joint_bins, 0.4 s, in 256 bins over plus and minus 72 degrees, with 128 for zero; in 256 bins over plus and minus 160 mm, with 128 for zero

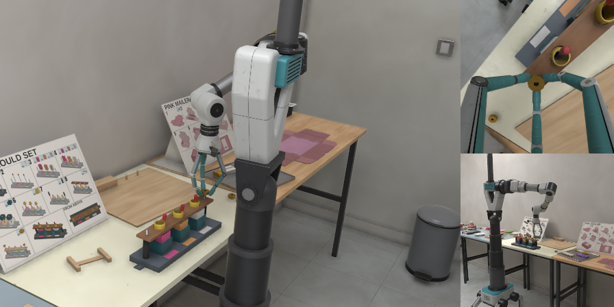R joints 84 78 -122 125 -115 60 -134, 275 -315 920, 0 0 -100, 99 13 0, 23, tips 0 -19 199, 15 8 199, -16 8 199. Torso joints 540. Base. Camera -386 1265 1705, 32 -88 -35, -92 -38 9

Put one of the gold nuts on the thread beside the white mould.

126 126 128 126 127 126 129 13 128 128 128 128 128 128 128 129 128 128 128 128 128
